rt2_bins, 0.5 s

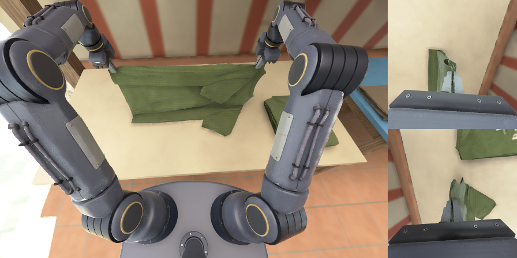R 647 -282 289, 26 1 -97, -96 -12 -26, 4. L 589 342 310, 26 1 -97, 96 12 26, 4. Base. Camera 42 1 732, 52 0 -86, 1 -100 0

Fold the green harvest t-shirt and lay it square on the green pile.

0 125 128 136 128 128 128 247 126 127 133 129 127 129 243 128 128 128
